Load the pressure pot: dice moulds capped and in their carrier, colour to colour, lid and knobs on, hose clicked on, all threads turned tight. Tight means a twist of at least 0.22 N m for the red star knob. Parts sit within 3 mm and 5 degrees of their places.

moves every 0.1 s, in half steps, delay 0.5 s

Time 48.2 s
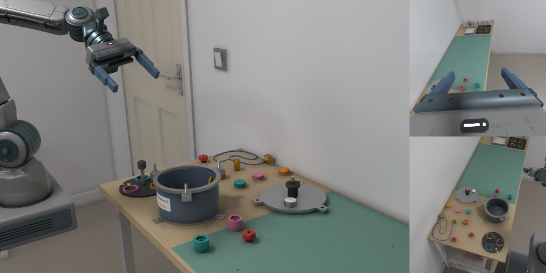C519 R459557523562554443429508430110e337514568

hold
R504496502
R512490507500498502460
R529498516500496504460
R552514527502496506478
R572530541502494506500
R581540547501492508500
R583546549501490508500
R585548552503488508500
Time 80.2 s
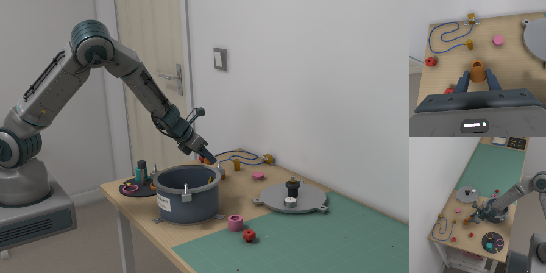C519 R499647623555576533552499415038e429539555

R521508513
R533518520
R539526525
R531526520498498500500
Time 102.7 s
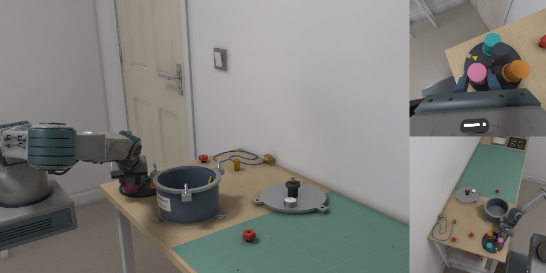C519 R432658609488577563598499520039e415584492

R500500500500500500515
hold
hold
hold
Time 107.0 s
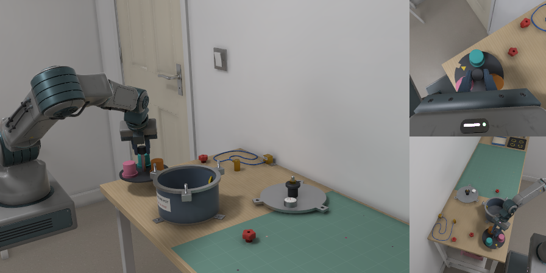C519 R445632615499588548600499503027e418558508

R530460466500548500500
R532468464500548500500
R534474462500548498500
R534480462500550498500
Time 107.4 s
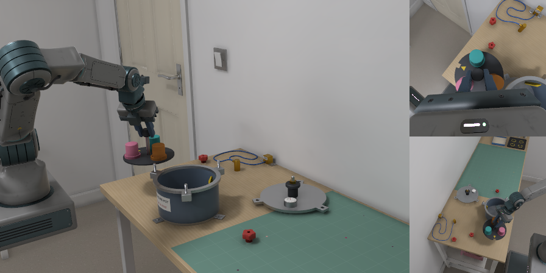C519 R451616608517587546594499467027e401543507

R533484462500550500500
R533490460500550500500
R533494458500550500500e465456574
R533496458500548500500e471460580
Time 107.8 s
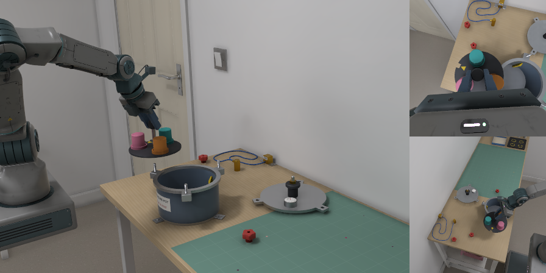C519 R458609601532587537577499436027e387532513

R531498458500548500500e479464583
R531502458500550498500e488470587
R529506458500550500500e496474594
R529508460500550500500e506482593
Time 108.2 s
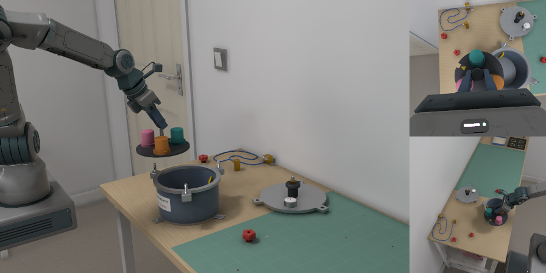C519 R465606592544587523548499412027e378522525

R529508460500548500500e517490571
R527508462498546500500e530500534
R524510463498544498500e540508501
R522518465500542498500e549512485
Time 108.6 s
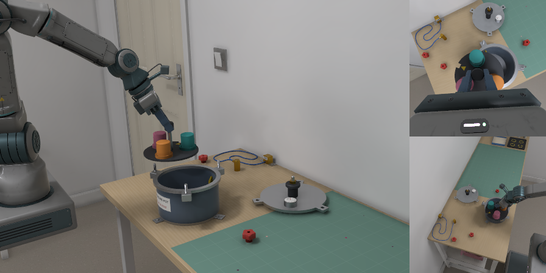C519 R472607583550587505513499401027e373514543

R522526467500540500500e553514485
R516528477500532500500
R509528487500520500500
R502516494500510500500
